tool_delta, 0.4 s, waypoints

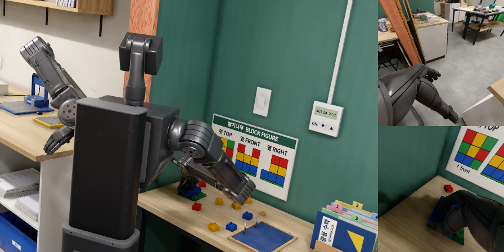R 69 753 1847, -29 93 22, 60 -1 80, 26, tips 13 20 104, 20 58 105, 5 58 105, -9 36 47, -18 35 42. L -463 594 1745, -26 82 52, 71 -21 67, 81, tips 13 10 103, 18 -89 104, 3 -89 105, -11 -90 102, -24 -88 86. Base. Camera 790, 3 25 97, 99 -12 0

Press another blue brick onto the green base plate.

R496501507500500500485t503528490i498485496m500487495r501499501l500500500 L500500500500500500500 B500500500
